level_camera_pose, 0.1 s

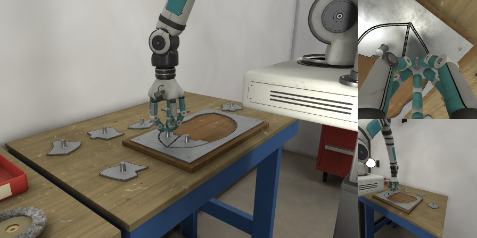R -40 318 863, 1 100 0, -45 1 89, 24, tips 0 -21 146, 19 -6 147, 12 16 146, -11 16 147, -19 -6 147. Base. Camera 380, 0 32 95, 100 1 0
R490579466501600500455501589024t500500500i500500500m500500500r500500500l500500500 B500500500

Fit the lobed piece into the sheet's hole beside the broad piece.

R485573468501600500455501589044t500489501i511497500m506509501r493509500l489497500
